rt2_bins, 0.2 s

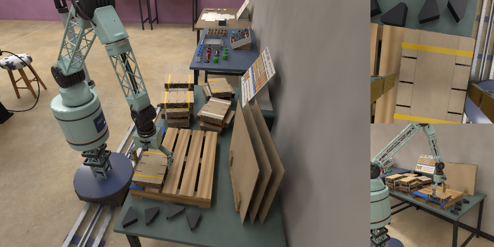R 609 -331 129, 1 0 -100, -100 0 -1, 172. Base. Camera 938 -1083 1055, -15 76 -63, 99 17 -3

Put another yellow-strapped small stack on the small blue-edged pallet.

0 128 132 142 128 128 131 7 128 128 128
